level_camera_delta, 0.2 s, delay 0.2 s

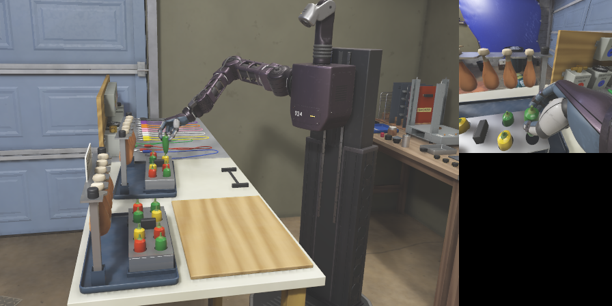R -237 402 1663, -26 78 -57, -94 -7 34, 21, tips 13 22 104, 20 55 105, 5 57 106, -8 35 51, -18 34 46. Base. Camera 535, 1 27 96, 100 -2 0

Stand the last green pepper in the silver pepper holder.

R498509503500502500485t501506499i500496499m500498499r500500499l500500500 B500500500
